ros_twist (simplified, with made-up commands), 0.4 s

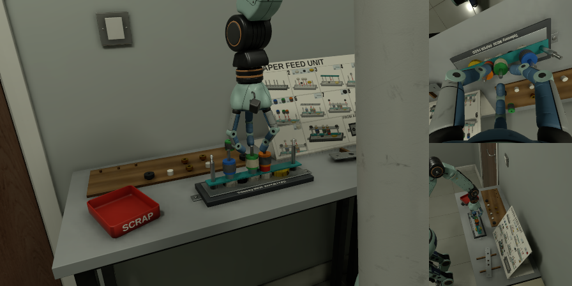R 401 64 107, 0 -1 -100, 78 62 -1, 38, tips 0 -27 146, 23 14 146, -23 14 146. Base. Camera -199 371 357, 89 -31 -34, -36 -93 -7

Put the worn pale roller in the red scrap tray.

twist: {linear: {x: 0.001, y: 0.002, z: -0.039}, angular: {x: 0.02, y: 0.01, z: 0.02}}
gripper: {position: 0.038}
thumb: {thumb_x: 0.000, thumb_y: 0.000, thumb_z: 0.002}
index: {index_x: 0.002, index_y: 0.000, index_z: 0.003}
middle: {middle_x: -0.003, middle_y: 0.000, middle_z: 0.003}
cmd_vel: {linear: {x: 0.000, y: 0.000}, angular: {z: 0.000}}
